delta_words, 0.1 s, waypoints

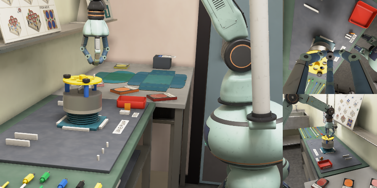R -160 240 1436, -1 100 0, 96 1 -27, 20, tips 0 -17 147, 16 10 146, -16 9 146. Base. Camera 465, 1 24 97, 100 -3 0

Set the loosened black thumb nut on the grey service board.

R left 1 down 2 away 51 cw 23 close 15t500509496i490495495m511495495 B500499500
